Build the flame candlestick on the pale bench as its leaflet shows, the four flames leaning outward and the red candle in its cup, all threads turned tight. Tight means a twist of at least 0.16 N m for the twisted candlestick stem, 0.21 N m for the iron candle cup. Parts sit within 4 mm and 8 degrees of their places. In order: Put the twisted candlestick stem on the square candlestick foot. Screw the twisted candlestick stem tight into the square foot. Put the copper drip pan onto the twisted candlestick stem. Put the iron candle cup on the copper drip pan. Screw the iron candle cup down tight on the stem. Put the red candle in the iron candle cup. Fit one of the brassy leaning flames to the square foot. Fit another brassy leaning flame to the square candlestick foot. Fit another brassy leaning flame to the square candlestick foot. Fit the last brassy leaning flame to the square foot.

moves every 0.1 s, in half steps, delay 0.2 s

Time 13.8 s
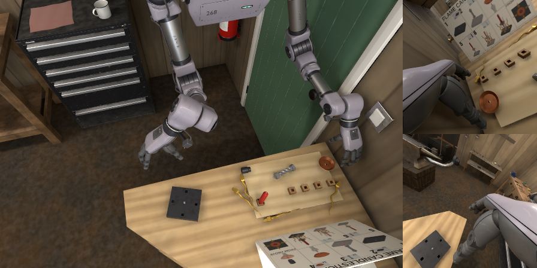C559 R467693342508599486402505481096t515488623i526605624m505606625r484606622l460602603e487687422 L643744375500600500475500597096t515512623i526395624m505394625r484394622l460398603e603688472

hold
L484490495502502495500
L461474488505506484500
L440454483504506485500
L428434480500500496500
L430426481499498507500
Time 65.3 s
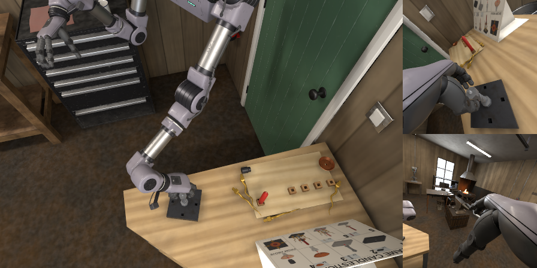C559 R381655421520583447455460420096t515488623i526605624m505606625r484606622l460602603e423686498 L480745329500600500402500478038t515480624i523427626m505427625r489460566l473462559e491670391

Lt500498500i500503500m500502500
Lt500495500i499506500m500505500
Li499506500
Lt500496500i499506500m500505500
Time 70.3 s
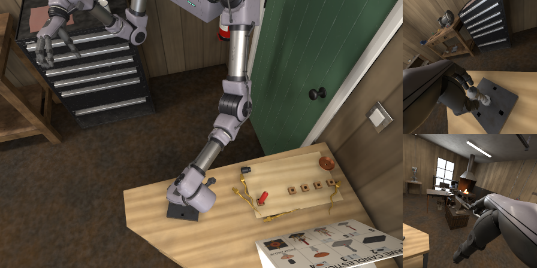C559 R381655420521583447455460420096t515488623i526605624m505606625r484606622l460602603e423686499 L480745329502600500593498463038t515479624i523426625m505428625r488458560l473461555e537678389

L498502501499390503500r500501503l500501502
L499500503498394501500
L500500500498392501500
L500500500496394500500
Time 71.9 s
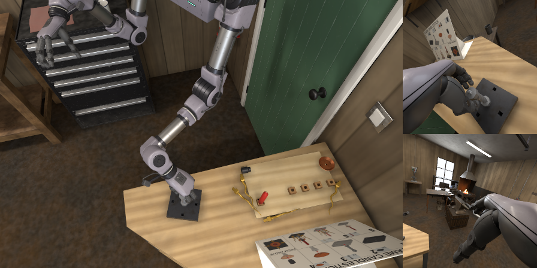C559 R381655420520583447455460420096t515488623i526605624m505606625r484606622l460602603e423686498 L480745329499600500407499538038t515480624i523427625m505427625r489460566l473463559e501682405

hold
Lt500499500m500501500
Lt500496500i500503500m500504500
Lt500493500i499507500m500508500
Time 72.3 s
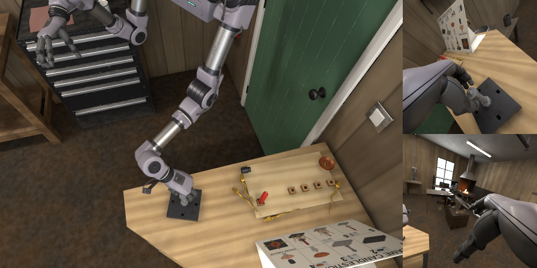C559 R381655420520583447455460420096t515488623i526605624m505606625r484606622l460602603e423686498 L480745329500600500405500531037t515480624i523427625m505427625r489460566l473463559e500681404

Lt500490500i499510500m500510500
Lt500489500i499511500m500510500
Lt500497499i500503500m500502499
Lt502479493i499507497m500509495r500500498l500500498
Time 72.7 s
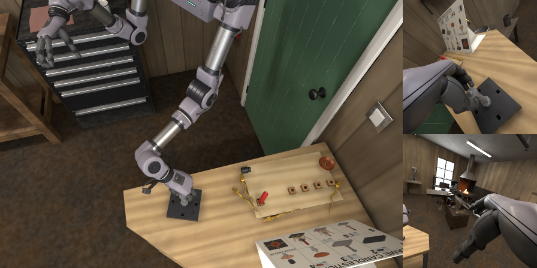C559 R381655420520583447455460420096t515488623i526605624m505606625r484606622l460602603e423686498 L480745329500600500405500531025t515474625i522434625m505435626r489460566l473463559e500681404

Lt505463484i499515494m500517491r500500497
L498500501500504500500t506457478i498520492m500521489r500500497l500500497
L500500500500534500500t505459479r500500497
L500500500500572500500t505458479i498522492m500523489r500500497l500500498
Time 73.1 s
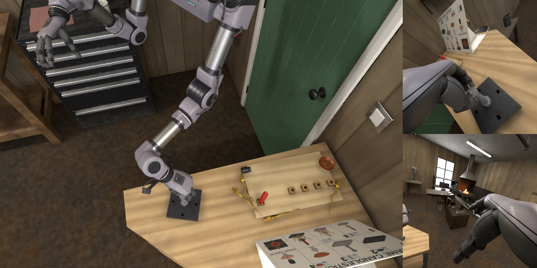C559 R381655420520583447455460420096t515488623i526605624m505606625r484606622l460602603e423686498 L480745329500600500405500531022t515472624i522435625m505436625r489460563l473463558e500681404

L502500499500594500500i498522491r500500497l500500498
L502500499500600500500r500499497l500500498
L502500499500600500500
L502500499499600503500r500499498l500499498
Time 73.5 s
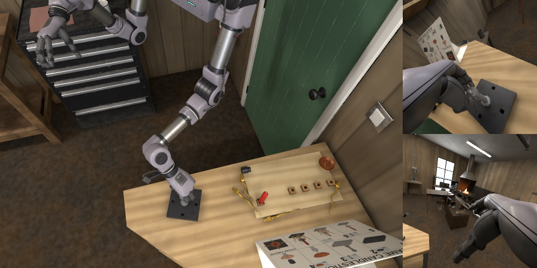C559 R381655421521583447455460420096t515488623i526605624m505606625r484606622l460602603e423686499 L480745329500600501435500576021t514471624i522435625m505436625r489460560l473462555e513689416

L502500499499600503500
L502500499501602502500t507457478i498522492r500499498l500499498
L501500497501602502500
L501500497499600503500
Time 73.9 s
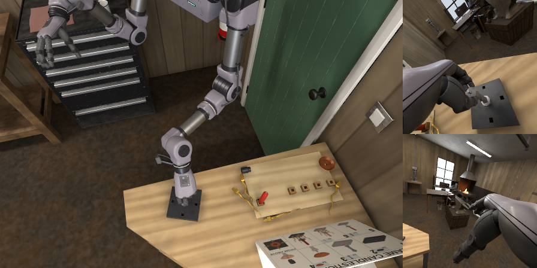C559 R381655421521583447455460420096t515488623i526605624m505606625r484606622l460602603e423686499 L480745329501600501504499600021t514472624i522435625m505436625r488459557l473462553e530691420

L501498497499584503500r500499499l500499499
L501498497501564502500
L499498498501546502500
L499498498501532502500
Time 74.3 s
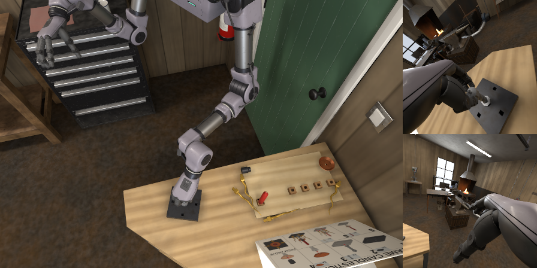C559 R381655421521583447455460420096t515488623i526605624m505606625r484606622l460602603e423686498 L480745329501600500565500576021t515472624i522435625m505436625r488457556l472461551e543688413

L499498498501524502500
L499498498500522500500
L499498498500522500500
L499498498500524500500
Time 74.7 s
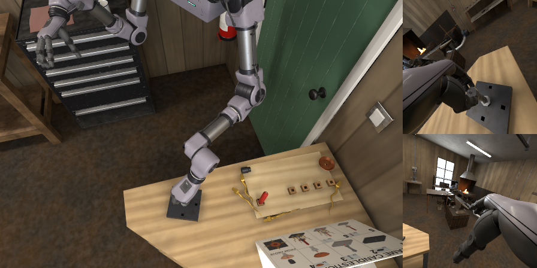C559 R381655420521583447455460420096t515488623i526605624m505606625r484606622l460602603e423686498 L480745329500600500581500558021t515472624i522435625m505436625r488457555l472460551e546686408

L499498498500524500500
L499498498502522499500
L499498498503524501500
L499498498501524502500
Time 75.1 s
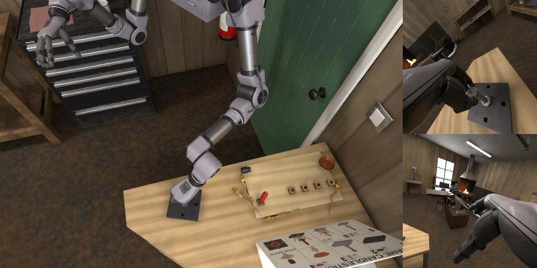C559 R381655421520583447455460420096t515488623i526605624m505606625r484606622l460602603e423686498 L480745329500600500590500543021t516472624i522435625m505436625r488457555l472460551e546684404

L499498498500524500500
L499498498500522500500t502457478m500521489l500499500
L499498498500518500500
L500500500500498500500
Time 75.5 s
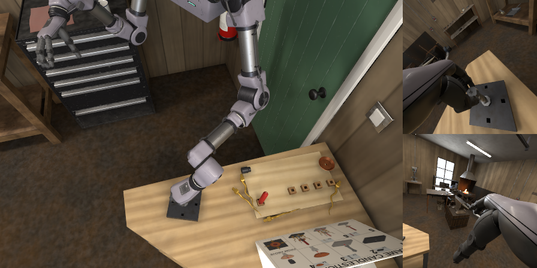C559 R381655420520583447455460420096t515488623i526605624m505606625r484606622l460602603e423686498 L480745329500600500596500527021t518472624i522435625m505437625r488457555l472460551e546683400

hold
hold
hold
hold
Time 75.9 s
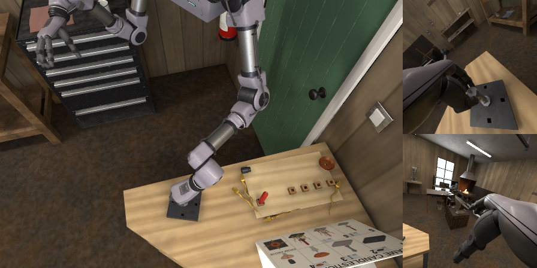C559 R381655421521583447455460420096t515488623i526605624m505606625r484606622l460602603e423686498 L480745329500600500596500526021t517472624i522435625m505437625r488457555l472460551e547683400

L499500498500512500500
L499500498500522500500
L499500498500526500500
L500500500500526500500t501457478
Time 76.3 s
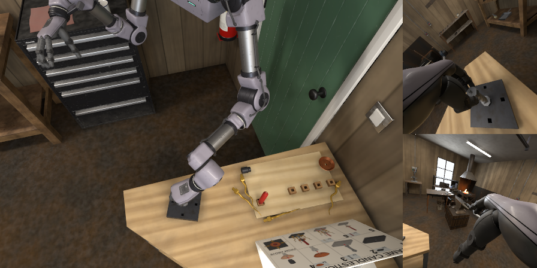C559 R381655420520583447455460420096t515488623i526605624m505606625r484606622l460602603e423686498 L480745329500600500598500519021t517472624i522435625m505437625r488457555l472460551e546682399

L500500500500518500500
hold
hold
hold
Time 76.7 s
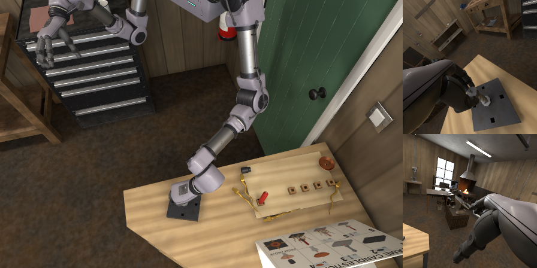C559 R381655420521583447455460420096t515488623i526605624m505606625r484606622l460602603e423686498 L480745329500600500600500507021t517471624i522435625m505437625r488457555l472460551e545681396

Lt500458478i498523491
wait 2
Lt498477492i499512496m500511495
Lt500500501i500501500m500501500
Lt500501500i500499500m500499500
hold
L500500500t499500499i500499500m500499500
Lm500499500
Lt499504500i500496500m500495500r500500501
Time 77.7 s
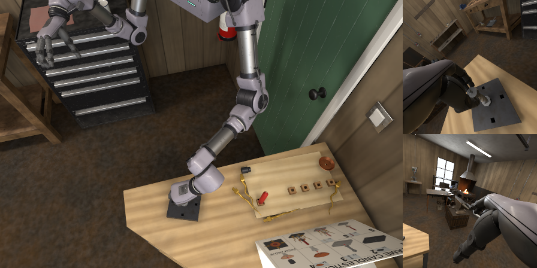C559 R381655420520583447455460420096t515488623i526605624m505606625r484606622l460602603e423686498 L480745329500600500600500507026t518475624i522432626m505435626r488457555l472460551e545681396

Lt498507500i501491500m500491500r500502505l500502504
Lt498510500i501490500m500489500r500503506l500501504
Lt498509500i501490500m500490500r500502507l500501504
Lt499509500i501490500m500490500r500501505l500501504
Lt500510500i501489500m500490500r500500504l500501504
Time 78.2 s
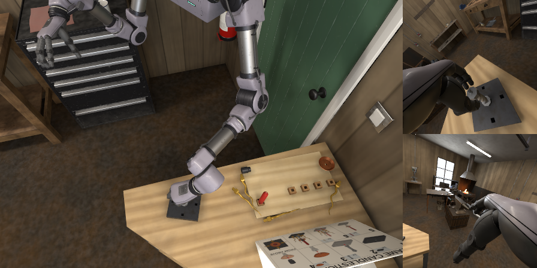C559 R381655420520583447455460420096t515488623i526605624m505606625r484606622l460602603e423686498 L480745329500600500600500507044t516483624i523423626m505424626r489460561l473461555e545681396

Lt500511500i501489500m500489500l500501503
Lt500511500i501489500m500489500
Lt500509500i501492500m500491500
Li500496500
